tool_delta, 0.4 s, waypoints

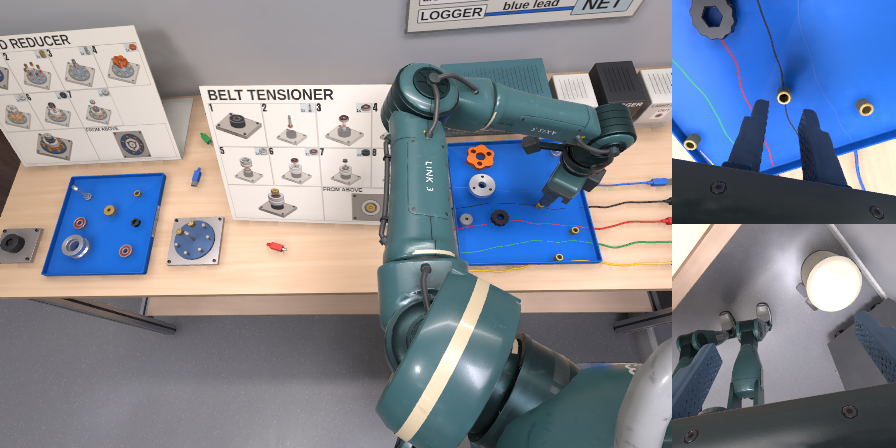R 730 534 21, 0 100 0, 85 0 -53, 110. L 356 727 354, 0 100 0, 59 0 81, 26. Base. Camera 790, -9 92 39, 100 10 0

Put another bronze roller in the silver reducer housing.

R500500500 L500500541500500500500 B500500500
